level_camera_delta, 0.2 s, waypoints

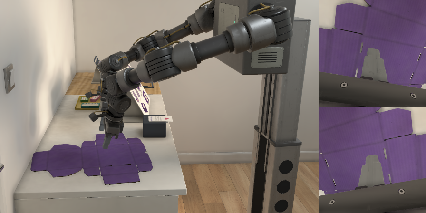R -245 653 1685, -18 95 -26, -21 22 95, 0. L -205 653 1497, -28 95 16, -21 -22 95, 0. Base. Camera 745, 0 31 95, 100 -1 0

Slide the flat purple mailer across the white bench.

R510540480494499495500 L500540520508501499501 B500500501
